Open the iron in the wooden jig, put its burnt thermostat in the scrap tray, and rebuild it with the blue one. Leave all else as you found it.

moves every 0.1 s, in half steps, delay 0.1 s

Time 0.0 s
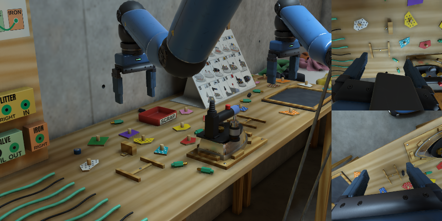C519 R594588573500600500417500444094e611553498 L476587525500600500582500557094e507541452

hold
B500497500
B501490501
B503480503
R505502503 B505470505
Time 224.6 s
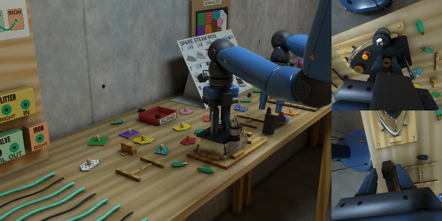C519 R585614571483596480424500565048e657561533 L537614531500600500407500464023e581562465

L500500500500592500500
L500500500500608500500
L500500500500612500500
L500500500500612500500
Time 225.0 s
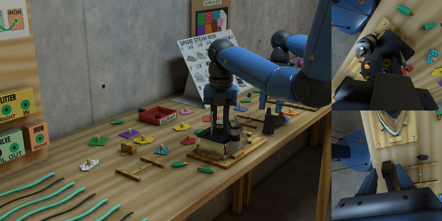C519 R585614571483596480424500565048e657561533 L538614531500600500404500529023e581562465

L500500500500610500500
L500500500500610500500
L500500500500610500500
L500500500500610500500
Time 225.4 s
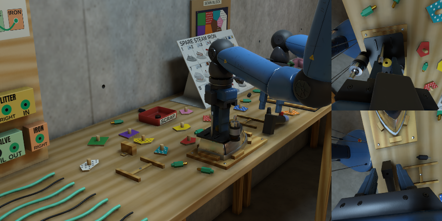C519 R585614571483596480424500565048e657561533 L538614531500600500458500591023e581562465

L500500500500610500500
L500500500500610500500
L499500502500610500500
L499500502500610500500
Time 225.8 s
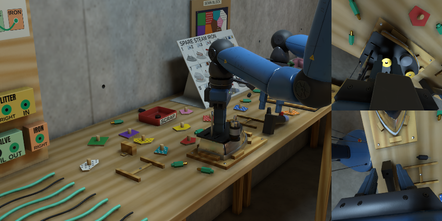C519 R585614571483596480424500565048e657561533 L538614531500600500539500592023e581562464

L499500502500610500500
L499500502500610500500
L499500502500610500500
L499500502500610500500
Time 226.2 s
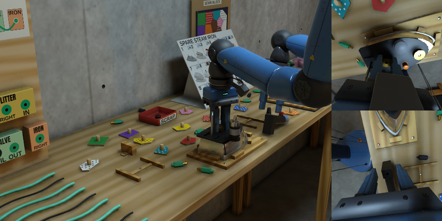C519 R585614571483596480424500565048e657561533 L538614531500600500594500533023e581562465

L499500502500610500500
L499500502500610500500
L501500503500610500500
L502500501500610500500
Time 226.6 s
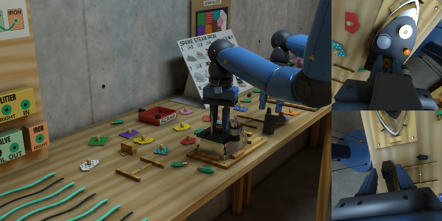C519 R585614571483596480424500565048e657561533 L537614531500600500588500452023e581562465

L502500501500612500500
L502500501500610500500
L502500501500610500500
L502500501500610500500
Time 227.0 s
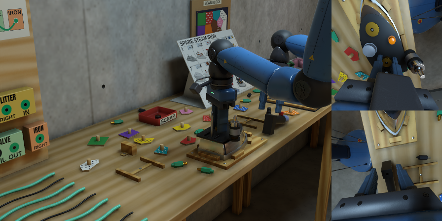C519 R584614571483596480424500565048e657561533 L537614531500600500523501403023e581562464

L502500501500610500500
L500500500500610500500
L500500500500602500510
L500500500500564500508
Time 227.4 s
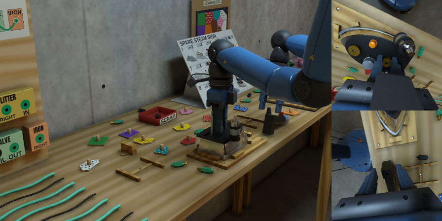C519 R585614571483596480424500565048e657561533 L537614531500600500444500417023e581562465

hold
L500500500500504500500
hold
hold
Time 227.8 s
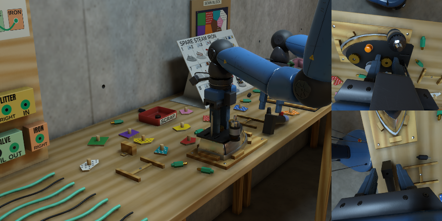C519 R585614571483596480424500565048e657561533 L537614531500600500429500429031e581562465

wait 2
L500500500500456500500
L500500500499412502500
L500498500497398501500
L503498499500398500500
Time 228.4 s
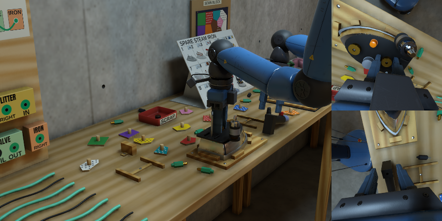C519 R585614571483596480424500565048e657561533 L537614531499600500464500407031e581562465

L501500498500398500500
L500500500500398500500
L500500500500396500500
L500500500500398500500
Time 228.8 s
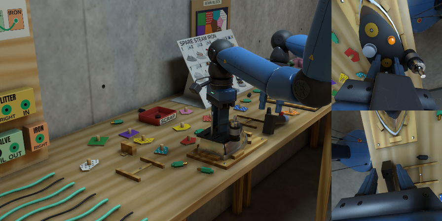C519 R585614571483596480424500565048e657561533 L537614531500600500540500409031e581562465

L500500500500398500500
L500498500499398502500
L500498500499398502500
L500500500500396500500
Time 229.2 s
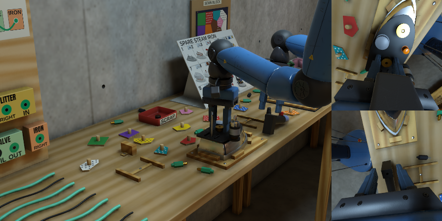C519 R585614571483596480424500565048e657561533 L537614531500600500593500463031e581562465

L500500500500396500500
L501500498500398500500
L501498498500398500500
L500498500499396502500
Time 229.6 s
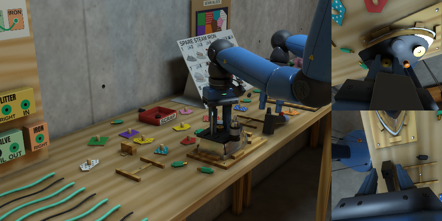C519 R585614571483596480424500565048e657561533 L538614531500600500592500540031e581562465

L500500500499398502500
L500500500502398501500
L500500500502396501500
L500500500500398500500
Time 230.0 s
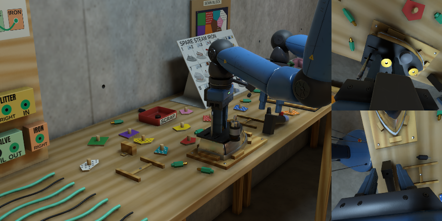C519 R585614571483596480424500565048e657561533 L537614531500600500537500593031e581562465

L500500500500398500500
L500498500500396500500
L501498498500398500500
L500500500500398500500
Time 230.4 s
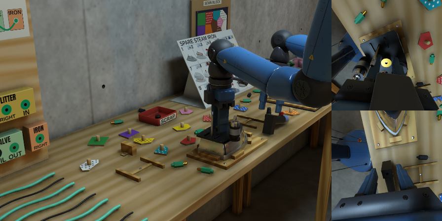C519 R585614571483596480424500565048e657561533 L537614531500600500461500592031e581562465

L500500500499398502500
L500498500499396502500
L500498500500396500500
L500500500502398501486
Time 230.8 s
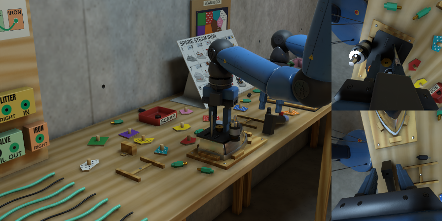C519 R585614571483596480424500565048e657561533 L537614531500600499407500537031e580562465

L501500498501398503500
L503500499500412500500
L500500500500488500500
L500500500500568500500
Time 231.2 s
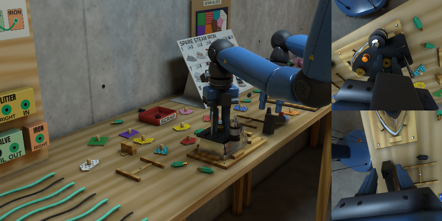C519 R585614571483596480424500565048e657561533 L537614531500600500403500474023e581562465

L500500500500604500493
L500500500500610500504
L500500500498610499500
L500500500499610497500
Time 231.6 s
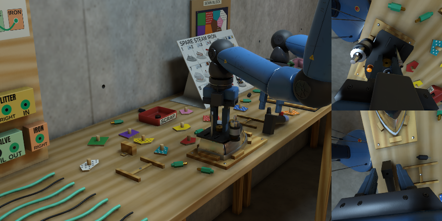C519 R585614571483596480424500565048e657561533 L537614531499600500412499548022e581562465

L500500500501610498500
L500500500500610500500
L500500500498610499500
L500500500498610499500
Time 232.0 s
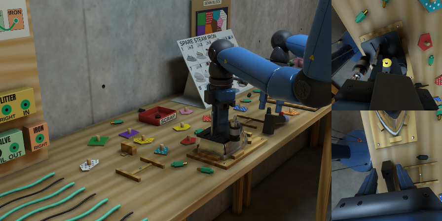C519 R585614571483596480424500565048e657561533 L537614531499600500477500597022e581562465

L500500500498610499500
L500500500498610499500
L500500500498610499500
L500500500498610499500
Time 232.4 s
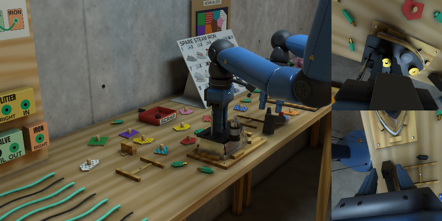C519 R585614571483596480424500565048e657561533 L537614531499600500557500583022e581562465

L500500500498612499500
L500500500500612500500
L500500500500610500500
L500500500498610499500
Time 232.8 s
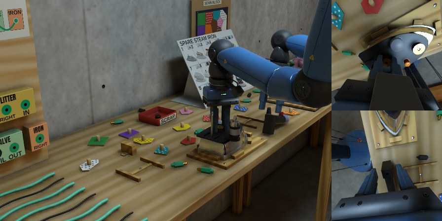C519 R585614571483596480424500565048e657561533 L537614531499600500599501513022e581562465

L500500500498610499500
L500500500501610498500
L500500500501610498500
L500500500498610499500
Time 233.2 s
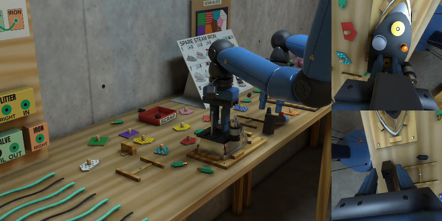C519 R585614571483596480424500565048e657561533 L537614531499600500576500435022e581562465

L500500500498610499500
L500500500499610497500
L500500500499610497500
L500500500500610500500
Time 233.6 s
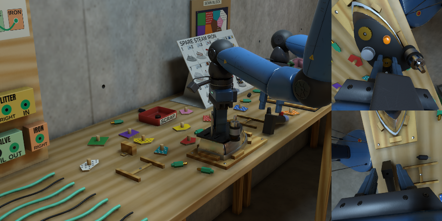C519 R585614571483596480424500565048e657561533 L538615531500600500502500400022e581562465

L500500500500610500500
L500500500500602500510
L500500500500564500509
L500500500500522500500
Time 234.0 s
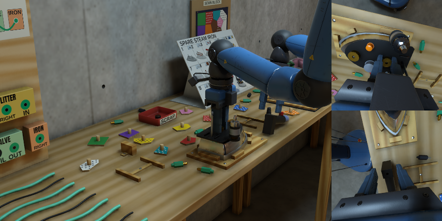C519 R585614571483596480424500565048e657561533 L537615531499600500432499426023e581562465

L500498500500504500500
hold
hold
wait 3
L500500500500454500500
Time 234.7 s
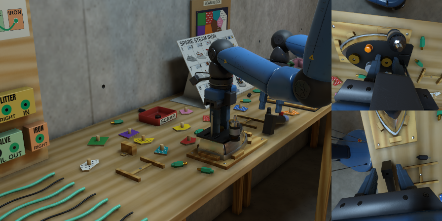C519 R585614571483596480424500565048e657561533 L537614531499600500429499429031e581562465

L500500500500406500500
L500500500500390500500
L500500500500390500500
L500500500500390500500
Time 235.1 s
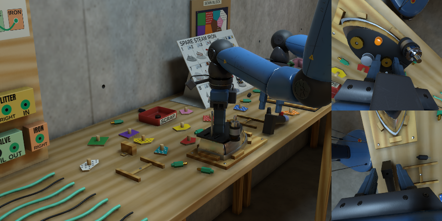C519 R585614571483596480424500565048e657561533 L537615531500600500488500401031e581562465

L500500500500390500500
L500500500500390500500
L501498498499390502500
L501498498499390502500
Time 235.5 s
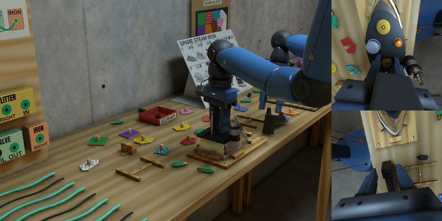C519 R585614571483596480424500565048e657561533 L537615531500600500566500424031e581562465

L502500501500390500500
L500500500500390500500
L500500500500390500500
L500500500500390500500
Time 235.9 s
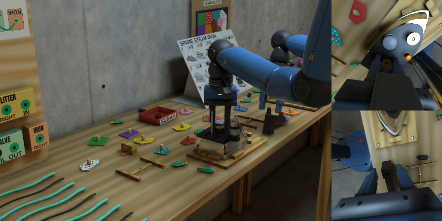C519 R585614571483596480424500565048e657561533 L537615531500600500600500498031e581562465

L500500500500390500500
L500498500500390500500
L500498500499390502500
L500500500499392502500
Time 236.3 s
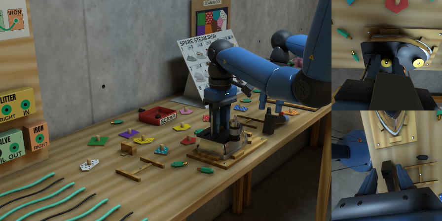C519 R585614571483596480424500565048e657561533 L537614531500600500568500573031e581562465

L500500500500390500500
L501500498500390500500
L501500498500390500500
L500500500500390500500
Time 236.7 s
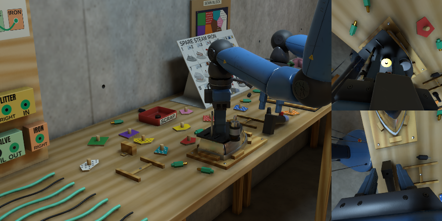C519 R585614571483596480424500565048e657561533 L538615531500600500492500600031e581562465

L500498500500390500500
L500498500499390502500
L500500500499390502500
L502500501500390500500
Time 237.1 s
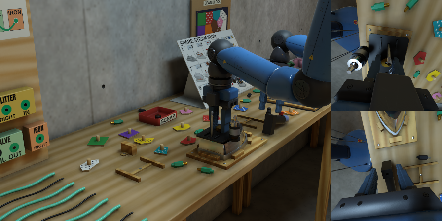C519 R585614571483596480424500565048e657561533 L537615531500600499420500561031e580562465

L500500500500390500486
L500500500499390502500
L500500500499404502500
L501498498500482500500
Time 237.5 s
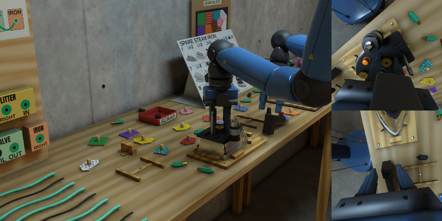C519 R585614571483596480424500565048e657561533 L537615531500600499401500483024e580562465

L501498498500566500500
L500498500500604500500
L500498500501610498493
L500498500501610498504
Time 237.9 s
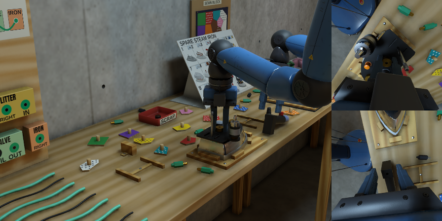C519 R585614571483596480424500565048e657561533 L538615531500600499404500529022e581562465

L500498500501610498500
L500498500501610498500
L500498500501610498500
L500498500501610498500
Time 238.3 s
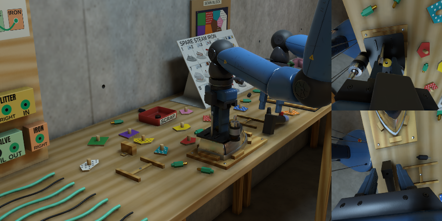C519 R585614571483596480424500565048e657561533 L538615531500600500457500590022e581562465

L500498500501612498500
L500498500500610500500
L500498500500610500500
L500498500500610500500
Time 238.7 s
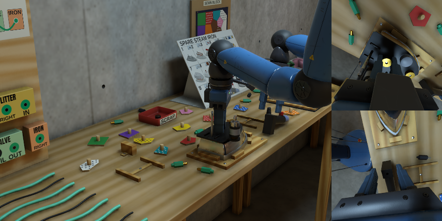C519 R585614571483596480424500565048e657561533 L538615531500600500538500592022e581562465

L500498500500610500500
L500498500498610499500
L500498500498610499500
L500498500501610498500
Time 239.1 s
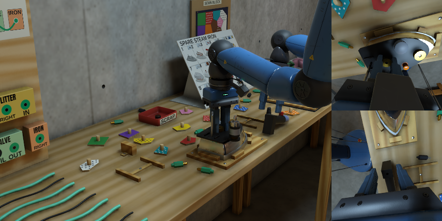C519 R585614571483596480424500565048e657561533 L538615531500600500594500534022e581562465

L500498500501612498500
L500498500501612498500
L502498501500610500500
L502498501500610500500
